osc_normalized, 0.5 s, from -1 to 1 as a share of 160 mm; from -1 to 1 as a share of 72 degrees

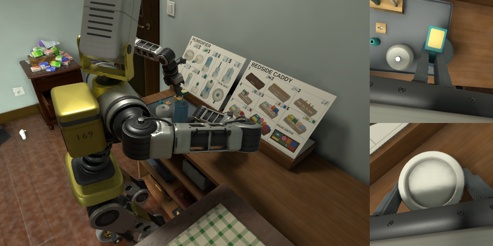R 509 -97 78, 67 -24 -71, -33 -94 0, 100. L 415 227 173, 34 2 -94, 7 -100 0, 11. Base. Camera -99 -660 759, 43 67 -60, 87 -50 6

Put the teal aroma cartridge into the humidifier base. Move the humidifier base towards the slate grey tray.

[-0.180, 0.582, -0.108, 0.000, 0.001, -0.008, -0.70, 0.000, 0.000, 0.000, 0.000, 0.000, 0.000, 0.86, 0.000, 0.000, 0.000]
